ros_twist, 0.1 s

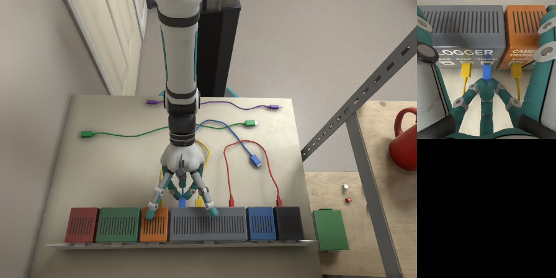R 597 -168 58, 67 -12 -73, -68 -47 -55, 90, tips 0 -124 123, 112 -36 129, 4 12 148, 13 -17 93, -11 1 147. Base. Camera 769 -174 756, -41 13 -90, 19 98 6

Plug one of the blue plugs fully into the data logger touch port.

twist: {linear: {x: 0.022, y: -0.001, z: 0.010}, angular: {x: 0.00, y: 0.00, z: 0.00}}
gripper: {position: 0.085}
thumb: {thumb_x: 0.000, thumb_y: 0.000, thumb_z: 0.000}
index: {index_x: 0.000, index_y: 0.000, index_z: 0.000}
middle: {middle_x: 0.000, middle_y: 0.000, middle_z: 0.000}
ring: {ring_x: 0.000, ring_y: 0.000, ring_z: 0.000}
little: {little_x: 0.000, little_y: 0.000, little_z: 0.000}
cmd_vel: {linear: {x: 0.000, y: 0.000}, angular: {z: 0.00}}
